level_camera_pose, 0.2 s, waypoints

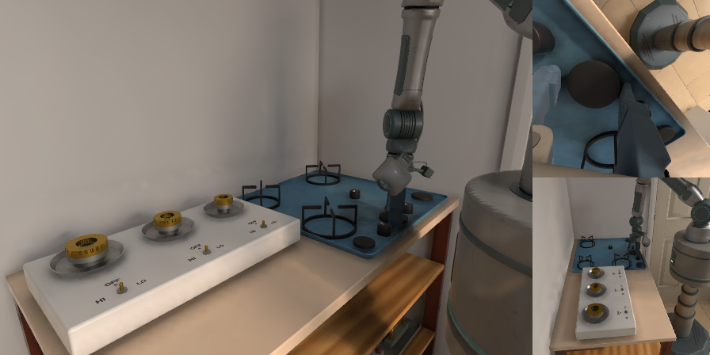R 321 368 814, -3 99 -10, -25 -11 -96, 83. Base. Camera 387, -1 28 96, 100 3 0
R580592453497599490475489404083 B500500500

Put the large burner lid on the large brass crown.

R580593453497599490474489404071
